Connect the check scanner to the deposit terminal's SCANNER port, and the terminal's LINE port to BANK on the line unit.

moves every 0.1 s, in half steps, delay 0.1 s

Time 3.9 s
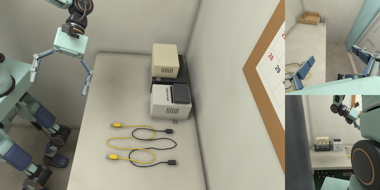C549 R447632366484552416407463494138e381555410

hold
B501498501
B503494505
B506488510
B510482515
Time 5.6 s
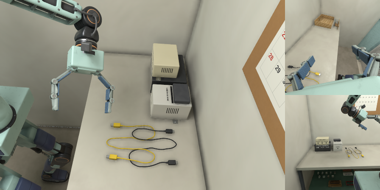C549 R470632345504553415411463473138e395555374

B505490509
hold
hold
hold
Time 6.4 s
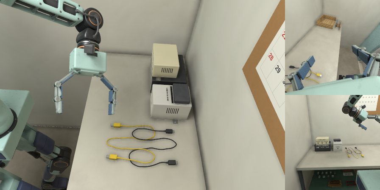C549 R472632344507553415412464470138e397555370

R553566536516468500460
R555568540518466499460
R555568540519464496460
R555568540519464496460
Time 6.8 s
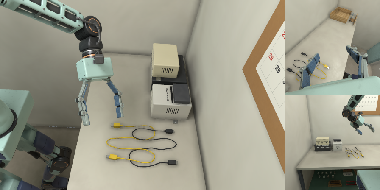C549 R484646352526562426422469446099e399555371

R555568540517464497460
R556570542516462496460
R556568542515462494500
R555568540513462495500
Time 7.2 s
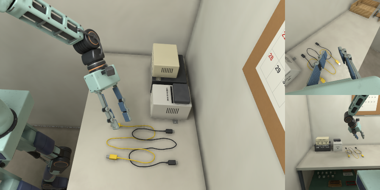C549 R496661361546568443439478424041e403556372

R555568540513462495500
R558568541514462492500
R555566540513464490500
R552566539511464491500
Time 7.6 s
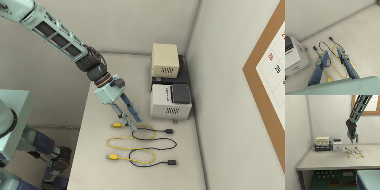C549 R509676370562570464461488409038e412559374

R553566536511464491500e570532485
R555564535510464490500e580538463
R554558534509466488500
R552554535509468488500
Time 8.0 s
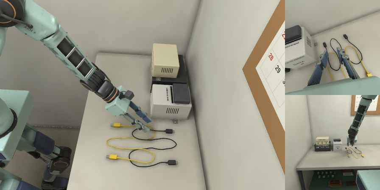C549 R521690377573567486486495401038e427566372

R542538525508476491500
R529522511508484493500
R516510504504492495500
R510506501
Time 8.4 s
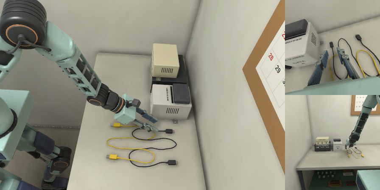C549 R528698381578563501501500400038e439575364

hold
hold
hold
R522512501500498500494
R543526503
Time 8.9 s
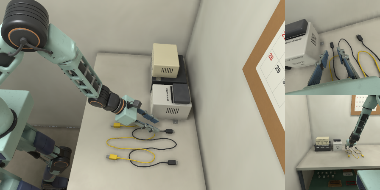C549 R529699381578562501501500400038e441576363

R557536502
R558536504
R546530504
R533522504
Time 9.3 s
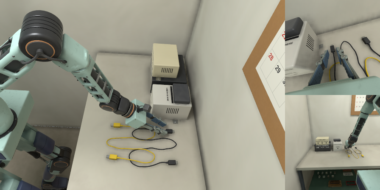C549 R540705382578563502502500400032e449584363

R520512502
R510510501
R507510500
hold
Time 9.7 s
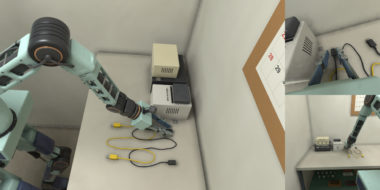C549 R545707383578562501502500400032e452587364

hold
hold
R503510501501500502490
R504510500501500502490
R504510500501500502490
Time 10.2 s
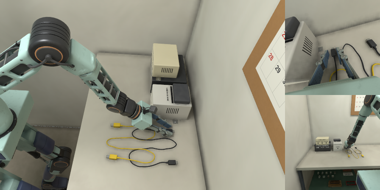C549 R545707383578562501502499400030e452587364

R502510503503498501474
hold
R500508504501500502500
hold
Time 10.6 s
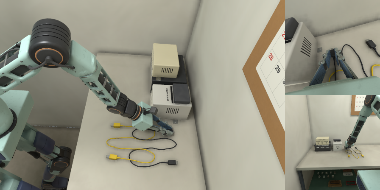C549 R545707382579562501502500400018e452588364

hold
R496492505
R492460507
R482426505
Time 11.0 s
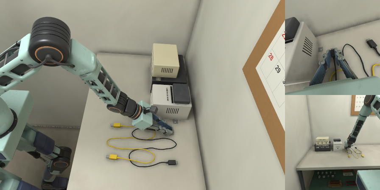C549 R545706383578562501502500400017e451587364

R461414508
R443420514
R430426519
R421434522
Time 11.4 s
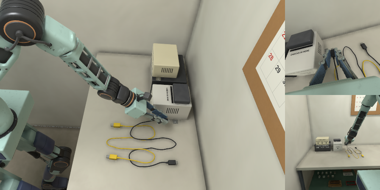C549 R536688385578562502502500400017e438574366

R418440522
R414444524498502501500
R413448525
R412454527
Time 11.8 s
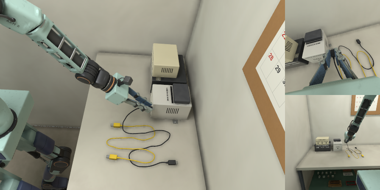C549 R518675390578562501501500400017e419562369

R408458529
R410472536500502500500
R416496546
R440528553
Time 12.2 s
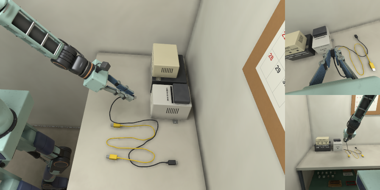C549 R498668397578562501500501400017e399555369

R478564550
R510588545
R528590541
R541584536500500500500
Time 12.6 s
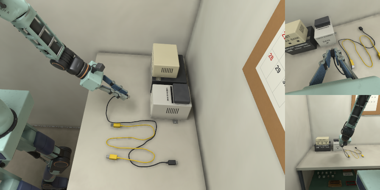C549 R495682408578563500500500400017e410559377

R554582534e598566550
R562568524
R562540515502500499500
R554518506
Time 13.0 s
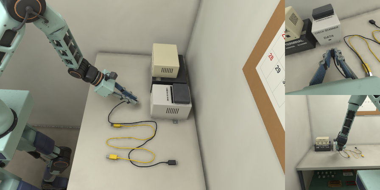C549 R507698414578562499499499400017e431572387

R535506501
R519500501
R509498499
R506498499
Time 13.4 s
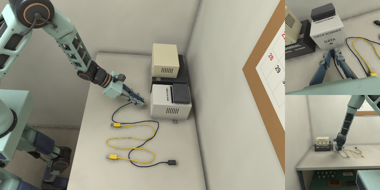C549 R514700415578562500499500400017e436576387

hold
R503500501
hold
R500500500
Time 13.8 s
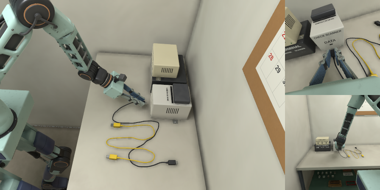C549 R514699415578562500499500400017e436576387

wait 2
R512498500
R522498499500498500500
R522500499
R519500501
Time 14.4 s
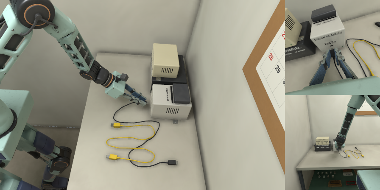C549 R517699415578562500500500400017e437577387

R519498501
R519500501499500498500
R521502500501500497500
R525502499500500496500
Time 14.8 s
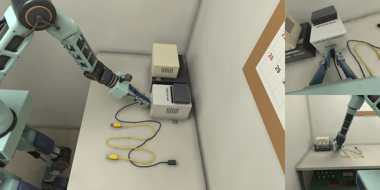C549 R520699415578562500500500400017e438577387

R531502501500500496500
R535502501500500493500
R532502500
hold
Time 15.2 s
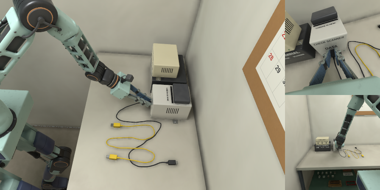C549 R522699415579561500500500400017e439578387

R519500501501500497500
R510500501500500500500
R503500501
R497500499500500500500
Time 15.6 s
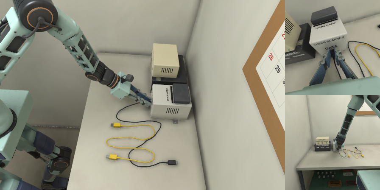C549 R522699415579562500500500400017e438578387

R496500500
hold
hold
R496500500500500500527
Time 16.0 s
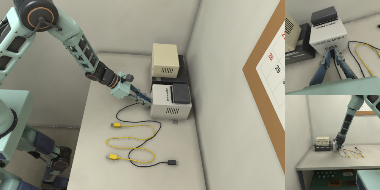C549 R522699415579562500500500400017e438578387

hold
hold
hold
R500500500
